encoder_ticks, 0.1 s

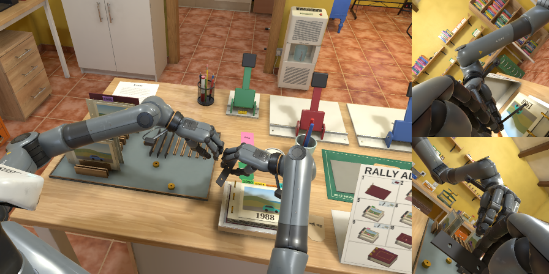R joints 50 34 -16 70 116 -82 -68, 637 -69 168, 1 64 -77, -8 77 63, 20, tips 17 27 123, 25 64 125, 6 63 125, -13 42 57. L joints 59 51 -43 102 99 -46 -33, 616 -16 210, 24 -41 -88, -12 89 -45, 12, tips 16 -33 123, 25 -61 125, 6 -61 124, -13 -40 66. Torso joints 555. Base. Camera 12 -329 870, 66 37 -65, 50 -86 3
2622,2431,1864,2848,3363,1117,1274,20,17,27,123,25,64,125,6,63,125,-13,42,57,2719,2625,1559,3213,3179,1529,1677,12,16,-33,123,25,-61,125,6,-61,124,-13,-40,66,555,0,0,2048

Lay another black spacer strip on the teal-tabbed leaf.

2657,2447,1825,2845,3324,1072,1272,5,18,35,122,25,60,124,6,60,123,-13,41,58,2815,2595,1516,3130,3165,1427,1733,13,16,-32,123,25,-61,125,6,-62,124,-13,-40,66,555,0,0,2048
